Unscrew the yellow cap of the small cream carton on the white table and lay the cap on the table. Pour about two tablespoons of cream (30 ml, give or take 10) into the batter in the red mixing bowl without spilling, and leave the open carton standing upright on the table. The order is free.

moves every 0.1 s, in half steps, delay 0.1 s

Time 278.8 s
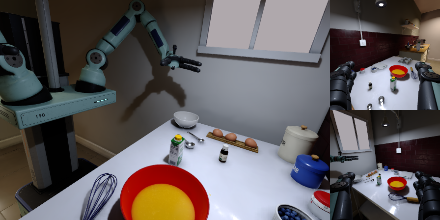C521 R398511341599507511510513401152t500408677i515590678m485590678e325427374 L523513448521507402402497479153t500592677i515409678m485409678e453442539

hold
R505500502502500501500t500504500i500497500m500497500 L501504498t500496500i500504500m500504500
R514502504506500505500t500507500i500493500m500493500 L504510495500502500500t500493500i500508500m500508500
R532504512512502512500t500510500i500490500m500490500 L509520489503506499500t500490500i500510500m500510500
R551506518518504519500t500510500i500490500m500490500 L514534482504510500500t500490500i500510500m500510500
R566508525524504524500t500509500i500490500m500490500 L517546477504512500500t500491500i500510500m500510500
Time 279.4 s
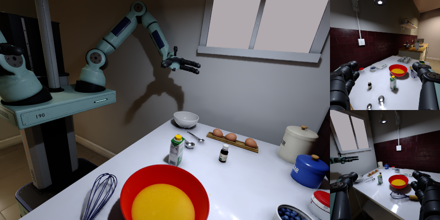C521 R403512342599512511508520402141t500417677i515581679m485581679e326427376 L524516447518508402402498482142t500583677i515419678m485419678e456444539

R578512526530506531500t500507499i500490499m500490499 L519554473505514498500t500493500i500510500m500510500
R584514529531508534500t500506499i500490499m500490499 L520554470505516498500t500494500i500510500m500510500
R585514531531512534500t500506500i500490500m500490500 L519554467507514499500t500494500i500511500m500511500
R585514531532514532500t500507500i500490500m500490500 L518554469507514499500t500493500i500511500m500511500
R579512529528516530500t500508500i500489500m500489500 L516550470505514498500t500493500i500511500m500511500
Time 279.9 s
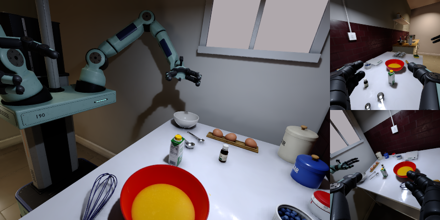C521 R424516350593535511493546412114t500429677i515565678m485565678e328423388 L528530439505513401400499495114t500571677i515435678m485435678e469455536

R573512524524516529500t500508500i500488500m500488500 L515546472505512498500t500492500i500511500m500511500
R570512525523514528500t500508500i500488500m500488500 L514542473505510498500t500492500i500511500m500511500
R565512522520514524500t500508500i500488500m500488500 L511538476504510500500t500491500i500510500m500510500
R552508517516512518500t500509500i500489500m500489500 L509532480504508500500t500491500i500505500m500505500
R538506513511510514500t500509500i500489500m500489500 L507524485503506499500t500491500i500503500m500503500
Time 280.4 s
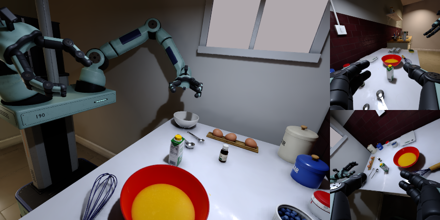C521 R442520356583554509470559425084t500441677i515548678m485548678e330423389 L532542432494517402400500506086t500559677i515451678m485451678e480466531

R530506511510508511500t500509500i500489500m500489500 L504518486503506499500t500491500i500502500m500502500
R530506511510508511500t500509500i500490500m500490500e514502484 L504518486503506499500t500501500i500503500m500503500
R533508510510508513500t500510500i500495500m500495500 L507520485503504499500t500494499i500508499m500508499
R533508510510510513500t500511500i500496500m500496500 L506522487503504499500t500498500i500500499m500500499
R533506510508508510500t500511500 L504520486503504499500t500496500i500501500m500501500
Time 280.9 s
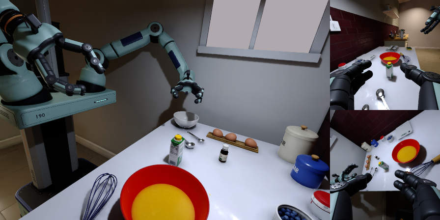C521 R450522359577563509457562434057t500456677i515535678m485535678e333423383 L533547428489519402401501511071t500550677i515457678m485457678e484472527

R525506509507508510500t500502500i500496500m500496500 L503514488503504499500t500499500i500496500m500496500
R519504506506506507500t500509498i500491498m500491498 L503512493502504501500
R517502506506506505500t500502500i500501500m500501500 L502508495i500498500m500498500
R515502505506506507500t500504500i500499500m500499500 L501510494500502500500
R515504505504506506500t500500501i500504501m500504501 L501510492501504498500
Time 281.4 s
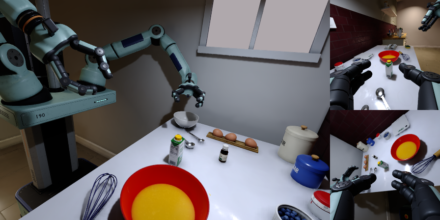C521 R457524361573568508448562441042t500465676i515530678m485530678e335426373 L534551426486520403401501515072t500548677i515454678m485454678e487476524

R515504505504506506500 L501510492
R517502506505504504500 L503508493502502501500
R517502506505504504500 L501508492502502501500
R515504505504506506500 L501510492
R517504506504506506500 L501510494501502498500
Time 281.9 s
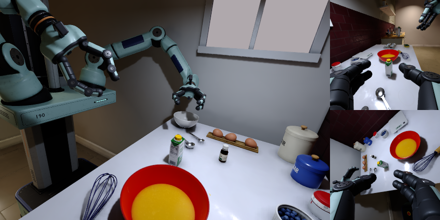C521 R461525362570571508444562445044t500466677i515532678m485532678e337428368 L534553424483521404401501517072t500548677i515454678m485454678e488478523

R517504506504506506500 L502510495501504498500
R515504505506506507500 L503508493
R515504505506504507500 L501510492502502501500
R515504505504504506500 L501510494502502501500
R517504506504506506500 L501510492503504499500
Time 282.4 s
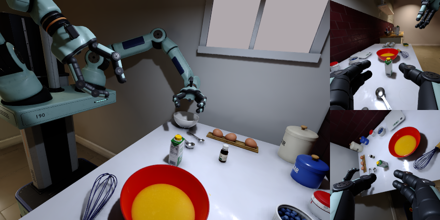C521 R465526364566575508438560450044t500466677i515532678m485532678e342429366 L535556422481522404402501520072t500548677i515454678m485454678e490481521

R525506509505510509500 L503514488503506499500
R533510510508512512500 L503518484503506499500
R539510511508512512500 L502522481502506501500
R537512510508512512500 L502522481502506501500
R536510512508514512500 L503522484503506499500
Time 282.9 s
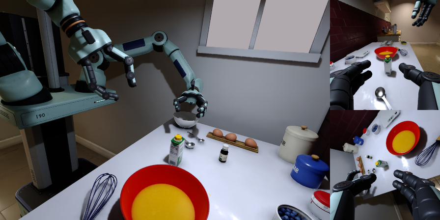C521 R473528366560580507428557460044t500466677i515532678m485532678e351431364 L535560418476524406403501525072t500548677i515454678m485454678e492485517

R536510512507514514500 L504520482503506499500
R552516517510518517500 L501528474503508499500
R572524521513526525500 L499538462505512498500
R585530525513532530500 L500546456505514498500
R587534526511534529500 L499544453505514498500
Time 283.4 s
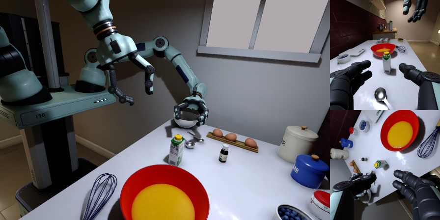C521 R489534371543590505411543483044t500466677i515532678m485532678e377437364 L535570410467528410406501534072t500548677i515454678m485454678e496496507

R582536523509534528500 L495540456505512498500
R578536522507532527500e623552549 L491532457505512498500
R571538517506530525500e615552562 L491528461504510500500
R567536517504530521500e606556567 L490524465503510499500
R560536514502528521500e596564560 L488520468503508499500
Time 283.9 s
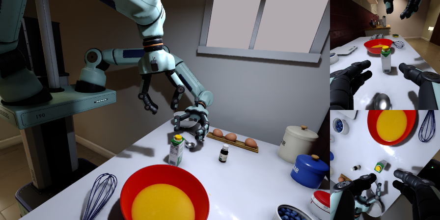C521 R506543376522597503403522510044t500466677i515532678m485532678e403448373 L534578400459531414410500543072t500548677i515454678m485454678e498505497

R554536511501526518500e587572550 L487516470503508499500
R550540507501524518500 L489514475503506499500
R544540504499522517500 L489510480503506499500
R537540501500522515500 L493504486503504499500
R526532501500518511500 L497502492
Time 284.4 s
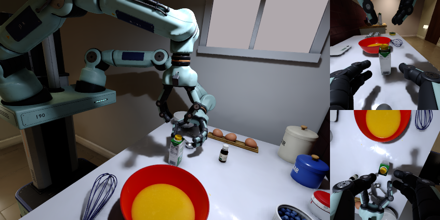C521 R519553378505600501405504532044t500466677i515532678m485532678e426468386 L531582394454534418413500549072t500548677i515454678m485454678e497511489

R516524498499512508500
R509512500 L498500499
hold
hold
hold
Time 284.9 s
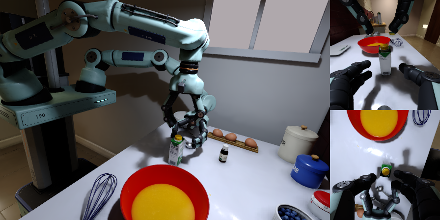C521 R522558378500600500408500539044t500466677i515532678m485532678e434482389 L530582393453534418413500550072t500548677i515454678m485454678e497511488

hold
R500502500t500503500i500498500m500498500 L496504494t500498500i500502500m500502500
R499506502t500505500i500495500m500495500 L491506485t500495500i500505500m500505500
R497510501t500501500i500499500m500499500 L485510476t500495500
R498514499t500506498i500495499m500495499 L483512470t500495500i500505500m500505500
R500518500t500502500i500499500m500499500 L482514468t500495500i500505500m500505500
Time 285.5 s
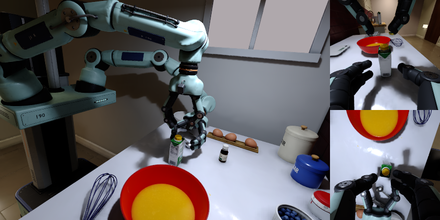C521 R522559378500600500408500539037t500469677i515529678m485529678e434482389 L529583390453534418413500550065t500544677i515457678m485457678e497512487

R500522500t500504499i500497499m500497499 L482514468t500495500i500505500m500505500
R499522502t500508498i500494498m500494498 L481514469t500495500i500505500m500505500
R500520500t500501500i500499500m500499500 L481514469t500495500i500505500m500505500
R500520500t500497501i500501501m500501501 L486510476t500495500i500505500m500505500
R500522500 L491506485t500494500i500505500m500505500
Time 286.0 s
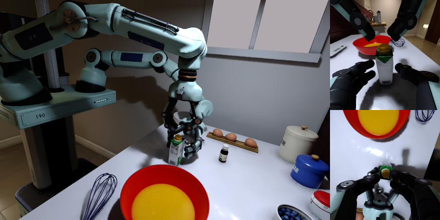C521 R522564378500600500408500539025t500476675i515524677m485524677e434483389 L524587382453534418413500550051t500537677i515464678m485464678e496514482

R498520499 L496502494t500494500i500505500m500505500
R498518499 Lt500494500i500505500m500505500
R501516498 Lt500494500i500505500m500505500
R500516500 Lt500499499i500501500m500501500
R500510500 L500500500t500492497i500505498m500505498
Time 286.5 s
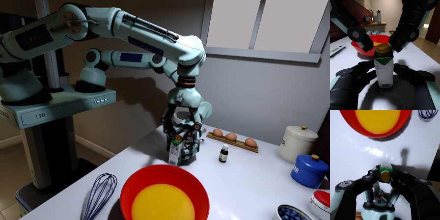C521 R522570378500600500408500539032t500472676i515526678m485526678e435484388 L522588380453534418413500550038t500530677i515470678m485470678e496514481

R500506500 L500502500t500485495i500511497m500511497
Lt500479493i500515496m500515496
Lt500481493
Lt500481493m500515496
hold
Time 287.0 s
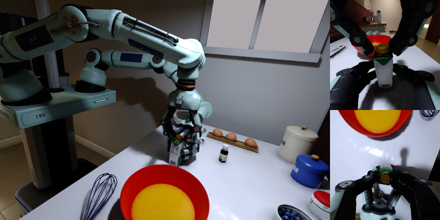C521 R522571378500600500408500539032t500472676i515526678m485526678e435485388 L523588380454534418413500550034t500528676i515471678m485471678e496514481

Li500515496
Rt500503500i500497500m500497500
R502500501t500506500i500494500m500494500
R504500502t500509500i500490500m500490500
Rt500511500i500493500m500490500
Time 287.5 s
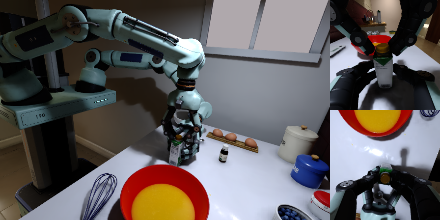C521 R522571378500600500408500539027t500474676i515524678m485524678e435485388 L523588380454534418413500550034t500528676i515471678m485471678e496514481

Rt500501499i500497498m500500499
Rt500503497i500495497m500498497
Rt500504497m500497497
Rt500505498i500494498m500496499
Rt500506498i500493498m500497500
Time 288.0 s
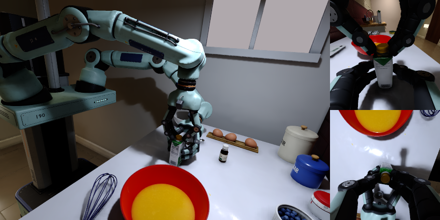C521 R522571378500600500408500539022t500478676i515524678m485520677e436486389 L523588380454534418413500549034t500528676i515471678m485471678e496514481

Rt500507498i500491498m500496500
R500500500500498500500t500508497i500490497m500496499
R500500500500494500500t500509497m500495499
R502500501500486500500t500510497i500489496m500494498
R502500501498474499500t500511496i500488496
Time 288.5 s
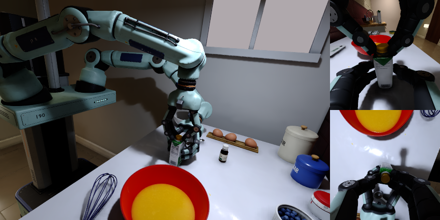C521 R522571378499600500407499537020t500478676i515524679m485518677e436486388 L523588380454534418413500549034t500528676i515471678m485471678e496514481

R500500500499458497500i500487496m500494498
R501500498501446498500t500512496i500485495
R501500498500440500500i500483495 L498500499500502500500
R502498501498438499500t500513495i500482494
R502498501499440497500t500513495i500480493
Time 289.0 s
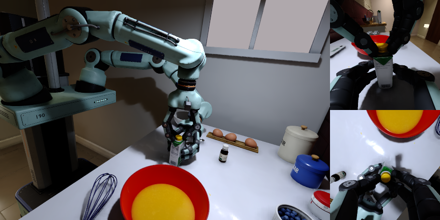C521 R522571378499600500400499500018t500480675i515526679m485514676e436486388 L523588380454534418413500549034t500528676i515471678m485471678e496514481

R501498498501448498500t500513494i500481493m500495498 L499502502
R502498496501464498500
R503500499498482499500t500515494i500479493m500495498
hold
Rt500515494i500477492m500496498
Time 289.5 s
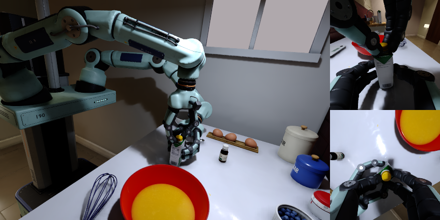C521 R522571379499600500407499463015t500482675i515529680m485511674e435486387 L523588380454534418413500549035t500528676i515471678m485472677e496514481

R502500496501498498500
Rt500516493i500475491m500495498
hold
Ri500474491 Lt500486496i500512497m500511498
Rt500510496i500480493m500501500 Lt500495499i500504499m500504499
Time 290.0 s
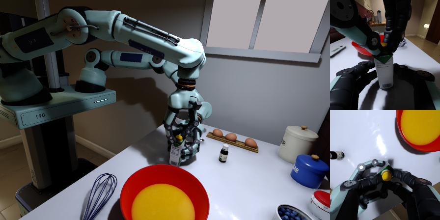C521 R522571379499600500407499463014t500483674i515529680m485509674e435486387 L523588380454534418413500549035t500528676i515471678m485472677e496514481

Rt500498500i500490496m500511503 Lt500501500i500499500m500499500
Rt500490502i500497498m500517504
Rt500489502m500517504
Rt500490502 Lt500500499i500501500m500500499
Rt500495501i500498499m500504501 Lt500503500i500499500m500498500
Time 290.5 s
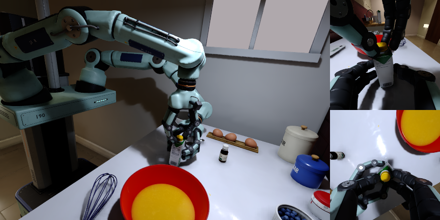C521 R522571379500600500407500462028t500475676i515528679m485523677e435486387 L523588380453534418413500550039t500530677i515467678m485469678e496515481

Rt500499500 Lt500503500i500498500m500497500
Rt500501500
Ri500498499 Lt500501500m500499500
Rt500501500 Lm500501500
R500498500500502500500i500499499
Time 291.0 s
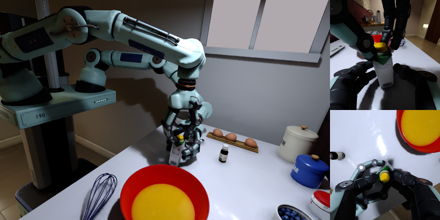C521 R522571379500600500407500462034t500471677i515527678m485527678e435486387 L522588380453534419413500550045t500533676i515465678m485467677e496515481

R500496500500506500500 Li500501500
R500496500500518500500
R500498500500534500500
R500500500500552500500i500500501e500500500 Lt500501500
R500500500500564500500i500501501 Li500501500
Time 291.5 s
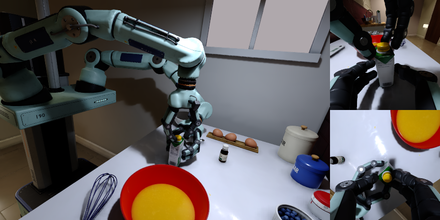C521 R522570378500600500402500479033t500471677i515526677m485527678e435486387 L522588380453534419413500550044t500533676i515466678m485468677e496515481

R501500498500568500500 Lt500501500m500499500
R500500500500564500500 Lt500501500
R500500500500552500500
R498498499500538500500 Lm500499501
R498498499500522500500
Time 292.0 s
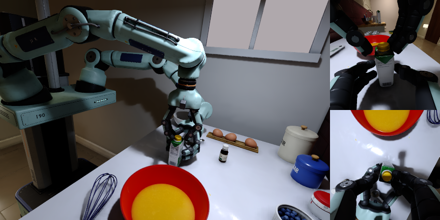C521 R522570378500600500405500530033t500471677i515527678m485527678e435485388 L522588380453534419413500550045t500534676i515466678m485467677e496515481

R500500500
hold
hold
hold
R498500499 L498498499500496500500t500497501i500504500m500504500
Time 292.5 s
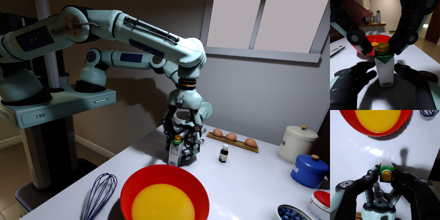C521 R522570378500600500408500539033t500471677i515527678m485527678e436485389 L522588380453534419413500550046t500534676i515466678m485466678e496515481

L496498498500492500500t500496501i500506500m500506500
R497500497 L496498500500492500500t500495500
R497500497 L497498501500492500500t500494500i500501500m500506500
R497500497 Lt500495499i500503499m500503499
R496500498 L500500500t500488496i500509497m500508497
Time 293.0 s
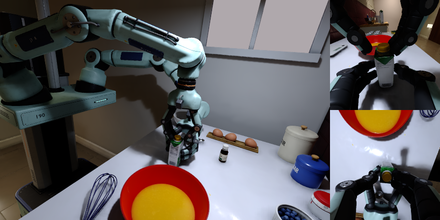C521 R522571378500600500408500539033t500471677i515527678m485527678e435485388 L522588380458534416411500545038t500531677i515470679m485471679e496511483

Lt500482493i500515495m500514495
Lt500480493i500516495m500516495
Lt500481493i500517495m500516495
hold
hold
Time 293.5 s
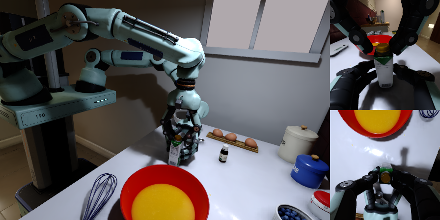C521 R522571378500600500408500539033t500471677i515527678m485527678e435484388 L522588380458534416410500545034t500528676i515472678m485472678e496511484

R500498500t500504500i500497500m500496500
R500496500t500508500i500493500m500493500
Rt500510500i500490500m500490500
Rt500506500i500489500m500489500
R500500500500496500500t500501500i500495500m500494500
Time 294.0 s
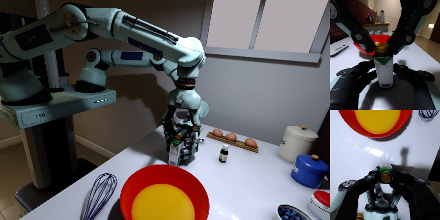C521 R522570378500600500408500539021t500478677i515521678m485521678e435484388 L522588380458534416410500545034t500528676i515472678m485472678e496511484

R499500502500490500500t500506497i500497498m500497498
R500500500500480500500t500516493i500491495m500491495
R500500500500468500500t500525489i500484493m500485493
R500500500500452500500t500525489i500481493m500483493
R499498502500442500500i500481492 L500500500
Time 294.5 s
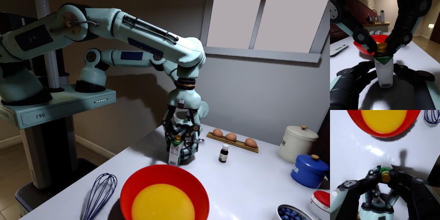C521 R522570378500600500402500521015t500481676i515519678m485517677e435484387 L522588380458534416410500544034t500528676i515472678m485472678e496511484

R501498503500438500500
R499498502500438500500i500479492
R499498502500444500500i500478491m500486494
R500498500500454500500
R500500500500474500500
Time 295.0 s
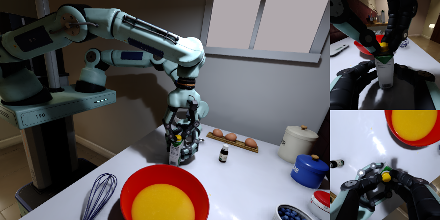C521 R522570378500600500404500474014t500482676i515520678m485515677e435485387 L522588380459534416410500544034t500529676i515472678m485472677e496511484

R500500500501490498500
hold
hold
hold
R500498500500488500500
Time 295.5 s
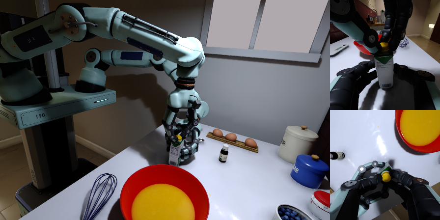C521 R522570378500600500407500462014t500482676i515520678m485516677e434484386 L522588380458534416410500544034t500529676i515472678m485472677e496511484

R500498500500474500500t500521491i500479492m500487495e500504491
R499498502500452500500
R499498502500434500500t500520491i500480492m500488495
R499498502500418500500
R497498501500410500500
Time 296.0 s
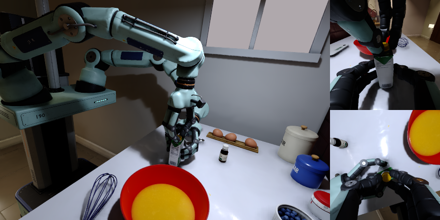C521 R521570378500600500429500430014t500482676i515520678m485516677e434485384 L522588380458534416410500544034t500528676i515472678m485472677e496511484

R497498501500408500500t500519491m500488495
R498498499500410500500
R498498499502410501500
R498498499502410501500
R498498499500410500500e496504480
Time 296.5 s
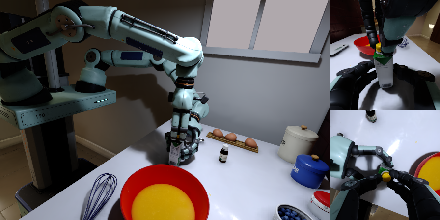C521 R521570378500600500495500400014t500482676i515520678m485516677e433484382 L522588380458534416410500544034t500528676i515472678m485472677e496511483

R498498499500410500500
R499498497500412500500
R499498497500414500500
R498498499500412500500
R499498497500412500500
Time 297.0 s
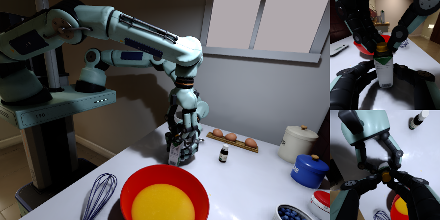C521 R520570378500600500569500427014t500482676i515520678m485516677e433485379 L522588380458534416410500544034t500528676i515472678m485472678e496511483

R499498497500414500500
R499498497500414500500
R499498497500412500500e501510487
R501498498499412502500
R501498498499414502500
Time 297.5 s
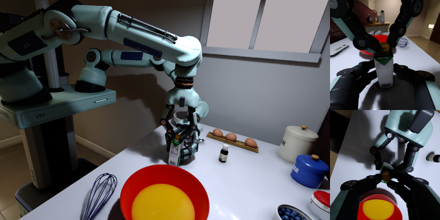C521 R520570377501600500600499498014t500482676i515520678m485516677e432486376 L522588380458534416410500544034t500528676i515472678m485472678e496511484

R503498499500414500500
R501498498500414500500
R501498498500414500500
R503498499500416500500
R503498499500416500500
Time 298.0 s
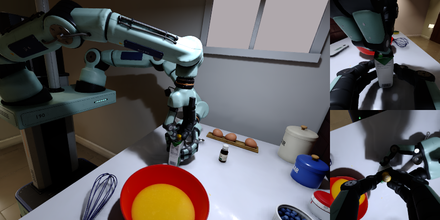C521 R521569377500600500572500569014t500482676i515520678m485516677e432488375 L522588380458534416410500544034t500528676i515472678m485472678e496511484

R502498501500416500500
R502498501500416500500
R502498501498420499500
R502498501498430499500
R500498500500448500500
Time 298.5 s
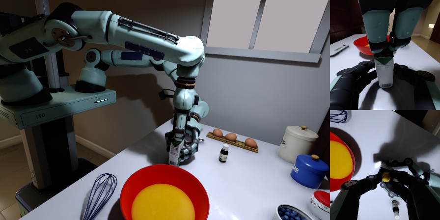C521 R521569377500600500499500600014t500482676i515520678m485516677e433489375 L522588380458534416410500544034t500528676i515472678m485472678e496511484

R500498500500468500500e502506495
R500494500500486500500
R500488500
R500482500
R500484500t500518492m500489496
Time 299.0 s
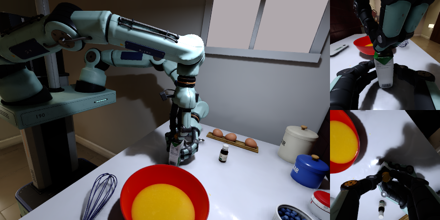C521 R522568377500600500479500598014t500482676i515520678m485516677e433489375 L522588380458534416410500545034t500528676i515472678m485472678e496511484

R500490500
hold
hold
hold
R492490499t500516494i500482493m500491497
